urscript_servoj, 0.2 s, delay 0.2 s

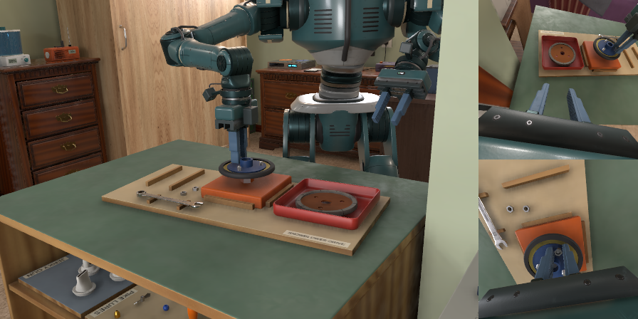R joints 67 48 -75 89 -105 87 153, 502 -272 88, 0 0 -100, -91 41 0, 18. L joints 48 43 -64 128 37 -66 -143, 445 57 158, 55 -45 -70, -64 -77 -1, 36. Torso joints 400. Base. Camera 1516 -156 396, -95 -11 -30, -10 99 -4
servoj([1.1734, 0.8376, -1.3056, 1.5498, -1.8315, 1.5258, 2.6711]) # right
rq_move(213) # right
servoj([0.8432, 0.7580, -1.1178, 2.2305, 0.6425, -1.1536, -2.4878]) # left
rq_move(172) # left
set_torso([0.400])
set_base([0.000, 0.000, 0.0000])

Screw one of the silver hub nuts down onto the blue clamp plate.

servoj([1.2070, 0.8438, -1.3114, 1.5615, -1.8075, 1.5487, 2.3521]) # right
set_base([0.000, 0.000, 0.0004])
